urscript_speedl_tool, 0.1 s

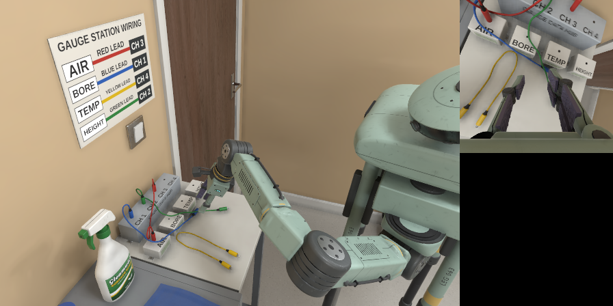R -82 675 757, -42 89 18, 1 -20 98, 44. Base. Camera 780, 0 54 84, 100 0 0

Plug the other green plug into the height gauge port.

speedl(in_tool([-0.155, 0.147, 0.072, 0.59, -1.19, -0.54]), a=5)
rq_move(162)
set_base([0.000, 0.000, 0.00])
